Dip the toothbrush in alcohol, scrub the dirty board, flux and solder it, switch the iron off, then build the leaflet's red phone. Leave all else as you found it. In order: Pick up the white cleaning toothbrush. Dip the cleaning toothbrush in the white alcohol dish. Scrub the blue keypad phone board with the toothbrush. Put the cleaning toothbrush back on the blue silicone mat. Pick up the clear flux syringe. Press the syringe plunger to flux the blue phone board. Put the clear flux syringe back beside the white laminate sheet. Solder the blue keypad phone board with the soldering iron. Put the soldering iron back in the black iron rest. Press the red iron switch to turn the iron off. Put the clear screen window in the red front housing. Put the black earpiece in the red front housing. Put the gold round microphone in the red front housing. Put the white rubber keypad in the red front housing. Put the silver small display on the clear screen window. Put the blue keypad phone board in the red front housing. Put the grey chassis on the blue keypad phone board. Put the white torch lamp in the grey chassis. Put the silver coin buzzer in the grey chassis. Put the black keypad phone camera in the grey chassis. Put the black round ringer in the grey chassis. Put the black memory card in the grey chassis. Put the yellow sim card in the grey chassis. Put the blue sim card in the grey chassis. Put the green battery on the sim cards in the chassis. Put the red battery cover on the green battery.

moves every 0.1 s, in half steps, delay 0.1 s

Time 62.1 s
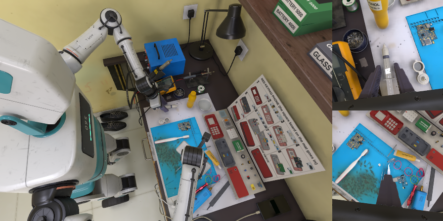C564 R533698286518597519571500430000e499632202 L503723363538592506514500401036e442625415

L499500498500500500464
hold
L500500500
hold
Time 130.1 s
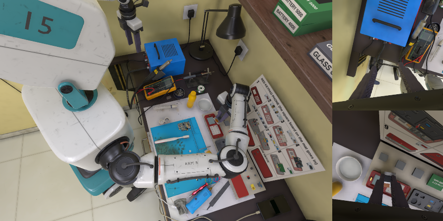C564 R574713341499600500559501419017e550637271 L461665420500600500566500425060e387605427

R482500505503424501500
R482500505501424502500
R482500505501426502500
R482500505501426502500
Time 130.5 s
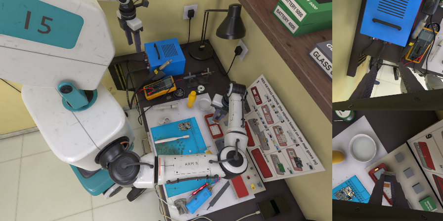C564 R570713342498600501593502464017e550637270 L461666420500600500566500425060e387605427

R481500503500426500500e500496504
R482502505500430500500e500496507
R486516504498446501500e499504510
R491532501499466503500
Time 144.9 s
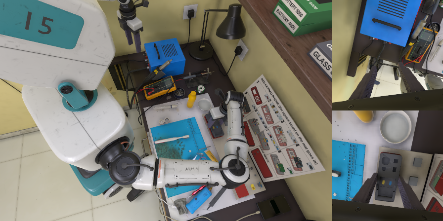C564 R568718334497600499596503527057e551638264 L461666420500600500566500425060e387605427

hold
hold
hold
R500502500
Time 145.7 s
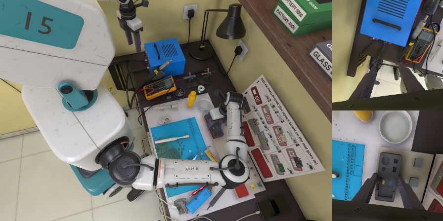C564 R568719334497600499596503527057e550638264 L461665420500600500566500425060e387605427

R500506500
hold
hold
hold
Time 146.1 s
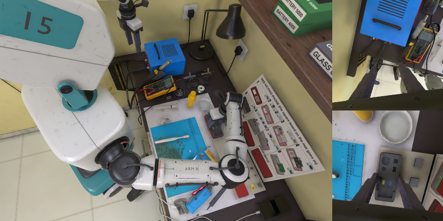C564 R568720334497600499596503527057e550639264 L461665420500600500566500425060e387605427

R500502500500500500514
R500500500500500500507
hold
R500498500
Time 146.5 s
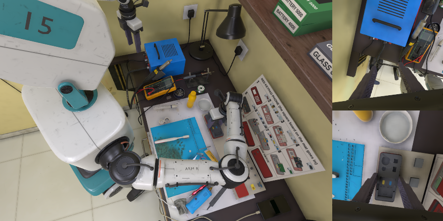C564 R568720334497600499596503527057e550639264 L461666420500600500566500425060e387605427

hold
R500498500
hold
hold
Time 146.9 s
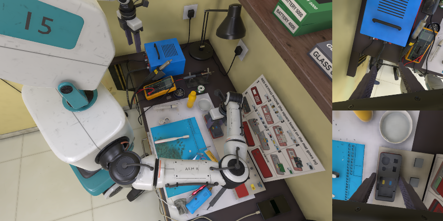C564 R568719334497600499596503527064e550639264 L461666420500600500566500425060e387605427

R502486499
R506472494500506500460
R524472475500528500460
R545480452499550498460
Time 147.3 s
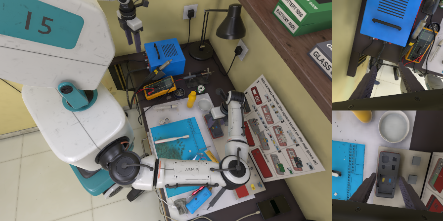C564 R569715333497600499597503522064e551637263 L461666420500600500566500425060e387605427

R558490439499564498500
R564496433499572498500e498492463
R565500432497574499476
R565500432499574498500
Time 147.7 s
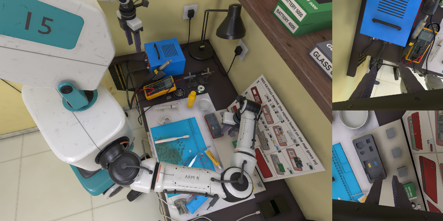C564 R582713320497600500596502473024e550636254 L461666420500600500566500425060e387605427

R564502430497572499500
R564500430497572499500
R565500432497574499500
R564500433497572499500e501494497
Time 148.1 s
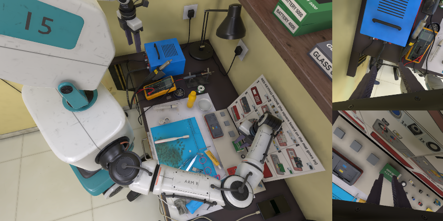C564 R596713305497600500567502426023e549636249 L461666420500600500566500425060e387605427

R560504435497568499500
R555508441497562499500
R534520461497540499500
R515526486499516498500
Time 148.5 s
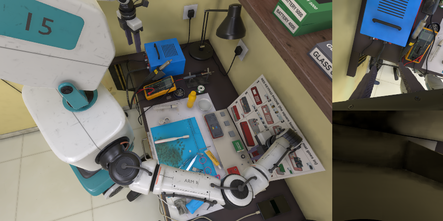C564 R609715291496600499524500403023e549637250 L461665420500600500566500425060e387605427

R503518498499504498500
hold
R500502500
hold
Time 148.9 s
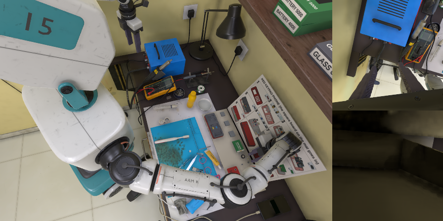C564 R609718290497600499520500402023e549638250 L461665420500600500566500425060e387605427

hold
R500508500
R500516500
R500522500
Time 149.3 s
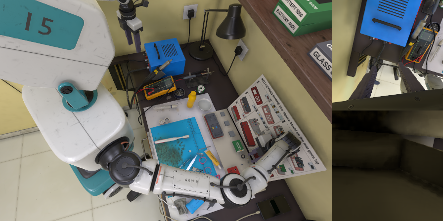C564 R609719290497600499521500402023e549638250 L461665420500600500566500425060e387605427

R498522501
R498518501
R500514500
R500510500
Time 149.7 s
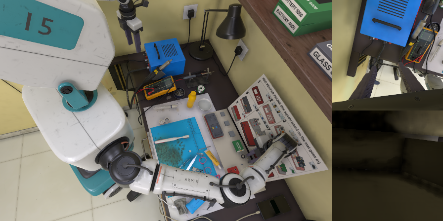C564 R609723290498600499521500402023e549640251 L461665420500600500566500425060e387605427

hold
hold
R500502500499500503487
hold
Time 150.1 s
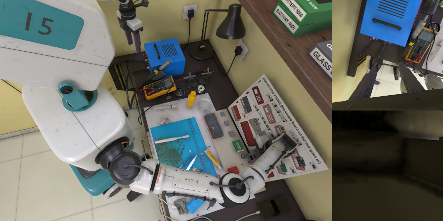C564 R609723290498600500521500402023e549641251 L461665420500600500566500425060e387605427

hold
hold
hold
hold
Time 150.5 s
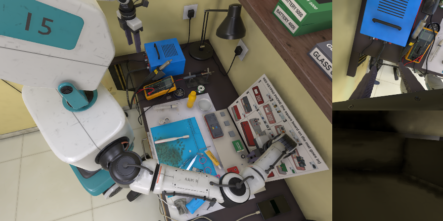C564 R609723291498600500521500402013e549641251 L461665420500600500566500425060e387605427

hold
hold
R499486498
R498470501499498503500
